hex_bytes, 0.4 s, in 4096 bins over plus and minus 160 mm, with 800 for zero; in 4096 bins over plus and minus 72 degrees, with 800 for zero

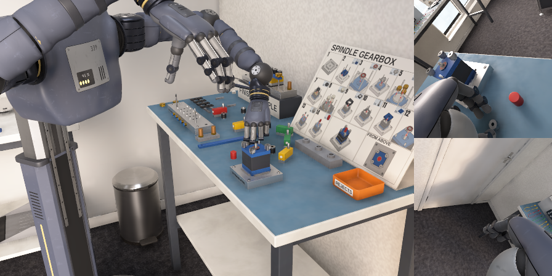R -26 191 730, 0 100 0, 87 0 -49, 96, tips 15 -12 123, 21 106 124, 4 106 125, -13 107 122, -28 104 102. L 111 533 1223, 0 100 0, 24 0 97, 23, tips 15 -28 124, 24 -66 125, 6 -66 125, -10 -40 66, -21 -39 59. Base. Camera 575, -2 38 92, 100 5 0

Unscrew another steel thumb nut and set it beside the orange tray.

8008008008008008000008008008008008008008008008008008008008008008007EE7B14EA7FD804C41C32800800800800800800800800800800800800800800800800800800
